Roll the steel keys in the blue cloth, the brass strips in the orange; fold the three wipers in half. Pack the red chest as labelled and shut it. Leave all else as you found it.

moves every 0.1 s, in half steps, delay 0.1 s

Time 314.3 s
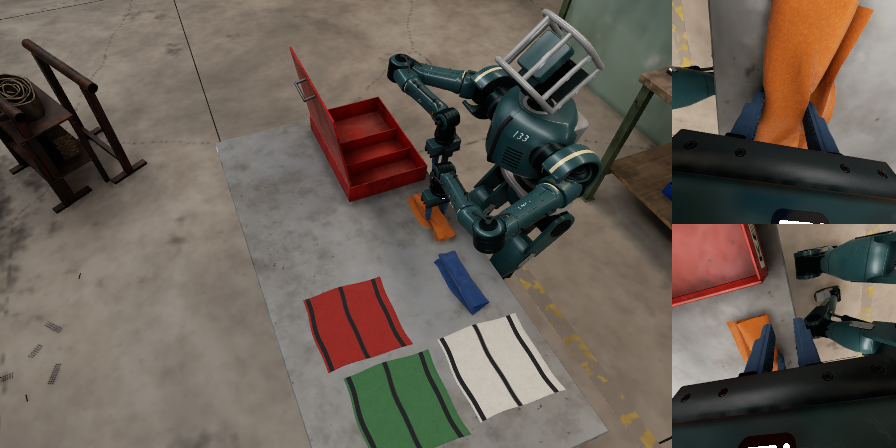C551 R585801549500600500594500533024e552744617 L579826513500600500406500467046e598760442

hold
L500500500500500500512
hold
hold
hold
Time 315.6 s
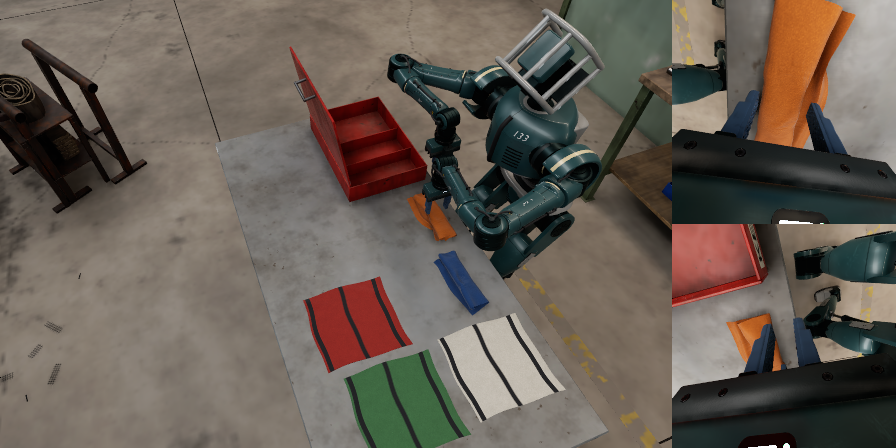C551 R585801549500600500594500533024e552744617 L579818513500600500406500467058e597756441

hold
R473506486 L483498481500500500496
R445512470 L467494463500500500492
R434514464 L459494455500500500495
R434514466500500500503e495502485 L460494456499500502495
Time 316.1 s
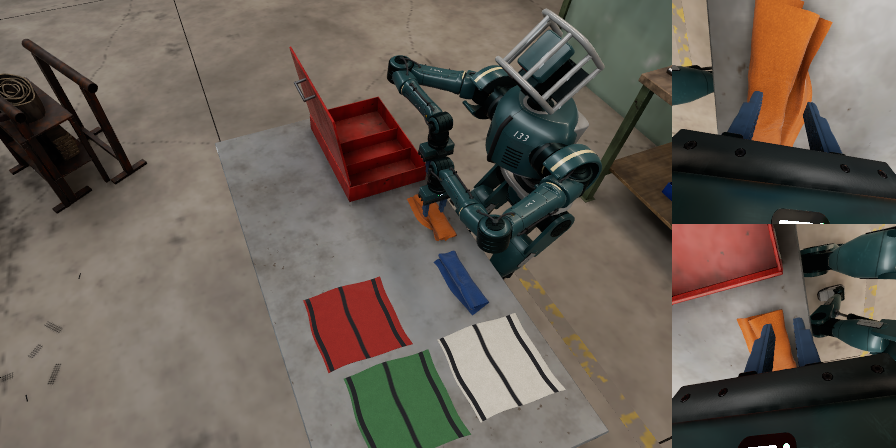C551 R575803544500600500594500533024e552746616 L574817507500600500406500467049e600755438

R436514466 L462494457
R436514466 L460494456500500500496
R436514466 L460494456
R436514464 L462494457500500500495
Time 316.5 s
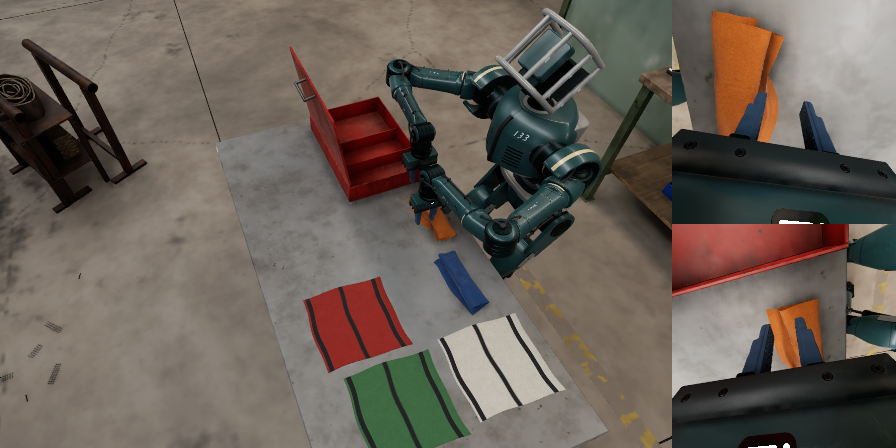C551 R561807536501600500594499533027e550747611 L565815497500600500406500467041e603754433

R436514464 L462494457
R436514464 L460494456500500500496
R436512466 L460492456e508486490
R436512466 L462492457499500502496
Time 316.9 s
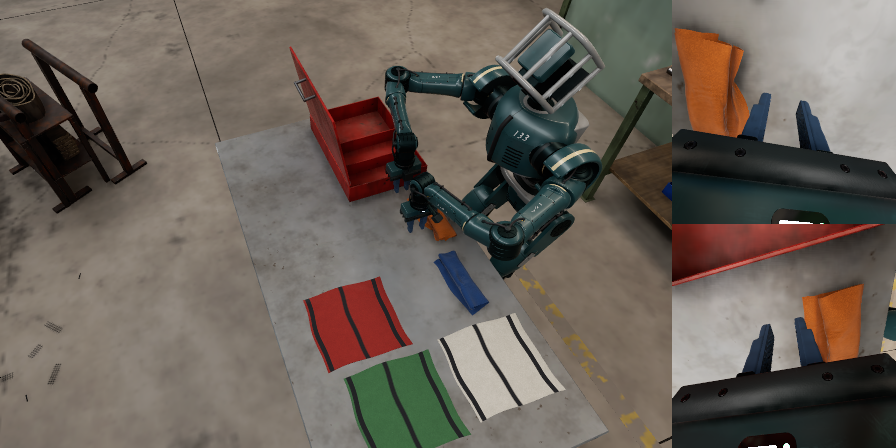C551 R546810529501600500594499533027e549750604 L557814488501600500406501467032e605752431

R436514466e495502462 L460494456
R439514468 L464496459
R462508480 L477496475
R489502494
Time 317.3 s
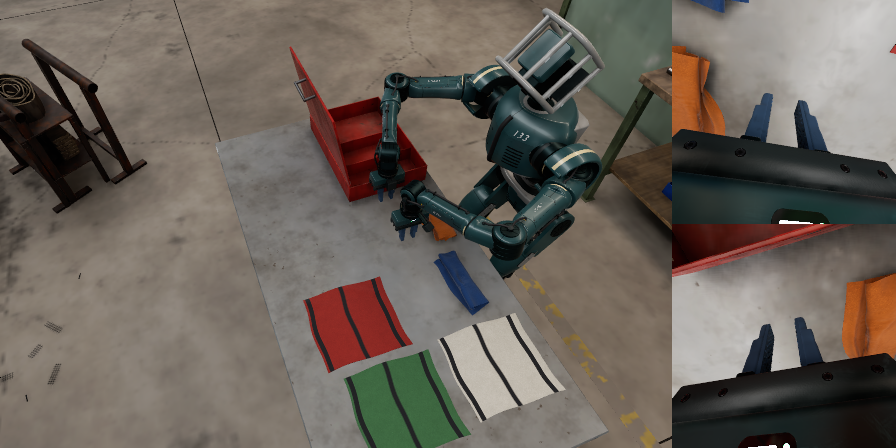C551 R535812522501600500594499533027e548751596 L549813479500600500406500467028e605752430

R500498500499500502500
hold
hold
B500502500
